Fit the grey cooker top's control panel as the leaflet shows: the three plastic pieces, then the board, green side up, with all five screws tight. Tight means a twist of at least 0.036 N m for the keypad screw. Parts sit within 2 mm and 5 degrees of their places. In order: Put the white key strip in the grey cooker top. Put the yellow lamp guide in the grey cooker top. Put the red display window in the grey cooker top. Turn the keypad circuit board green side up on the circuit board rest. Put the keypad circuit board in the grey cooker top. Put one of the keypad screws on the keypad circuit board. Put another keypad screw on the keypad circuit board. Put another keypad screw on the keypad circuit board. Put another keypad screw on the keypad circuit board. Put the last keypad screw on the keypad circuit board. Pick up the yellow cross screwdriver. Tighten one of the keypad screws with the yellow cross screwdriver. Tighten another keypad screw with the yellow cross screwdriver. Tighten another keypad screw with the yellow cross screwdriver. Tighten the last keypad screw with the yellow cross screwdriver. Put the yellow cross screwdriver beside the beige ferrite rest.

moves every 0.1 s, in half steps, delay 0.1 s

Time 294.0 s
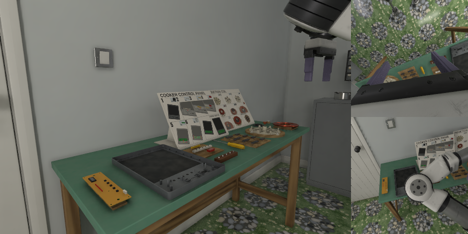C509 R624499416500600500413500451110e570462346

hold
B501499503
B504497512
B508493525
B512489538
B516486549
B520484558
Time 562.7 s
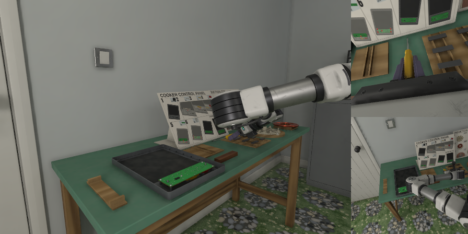C509 R572566478449561560576500565019e539516378

R507534490e498448531
R505528494496500498500e501458529
R504520495e504474522
R502512496e504488512
R502508499e502494506
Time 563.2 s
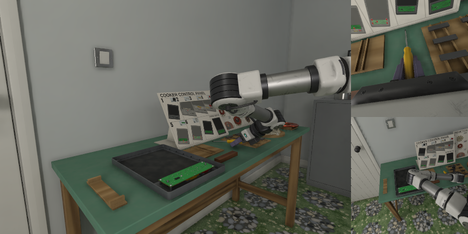C509 R574573476449562560576500565019e539505386

Re501494504
hold
R500500500499500498500
R500500500500500500510
R500500500500500500508
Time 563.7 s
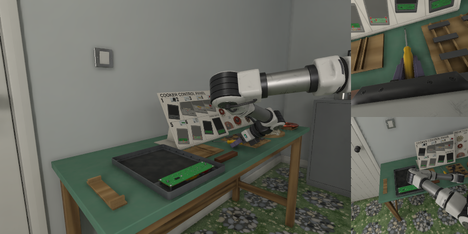C509 R574573476449562559576500565019e539504386

hold
hold
hold
hold
R500498500
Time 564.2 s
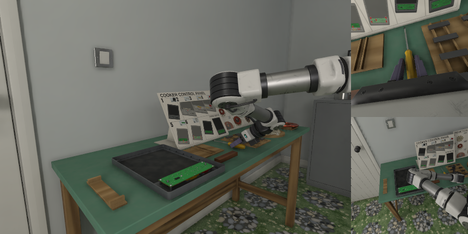C509 R574573476449562559576500565027e539504386

R502484499
R503468498
R507444492
R509426489
R514410485e493446490
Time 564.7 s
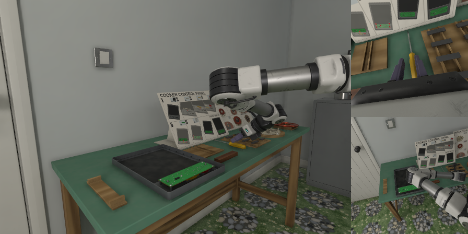C509 R575565475449562559576500565027e538501385

R515408484
R515424487
R510448490
R504476495
hold
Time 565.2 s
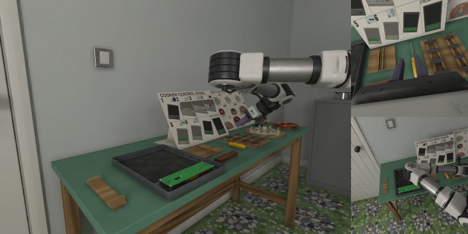C509 R578546471449562559576500565027e537490383

hold
hold
hold
hold
hold
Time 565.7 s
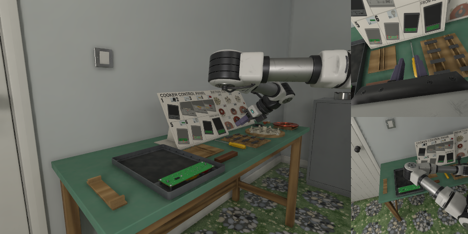C509 R578546471449562559576500565027e537490383

hold
hold
hold
hold
hold
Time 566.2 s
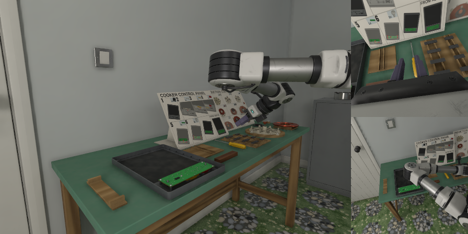C509 R578546471449562559576500565027e537490383

done
